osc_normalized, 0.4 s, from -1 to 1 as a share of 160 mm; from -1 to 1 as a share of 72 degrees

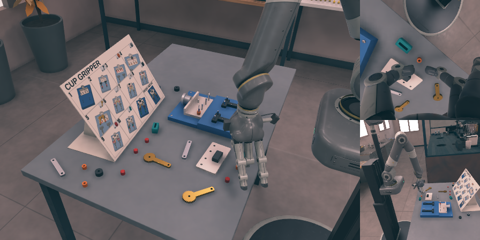R 349 102 56, 0 0 -100, -56 83 0, 23, tips 0 -24 158, 30 125 157, 0 22 160, -30 125 157. Base. Camera 228 822 750, 33 -72 -61, -91 -42 0

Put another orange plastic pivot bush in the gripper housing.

[0.000, -0.003, -0.025, 0.000, 0.000, 0.000, 0.71, 0.000, 0.000, 0.000, 0.000, 0.000, 0.000, 0.000, 0.000, 0.000, 0.000, 0.000, 0.000, 0.000, 0.000, 0.000]
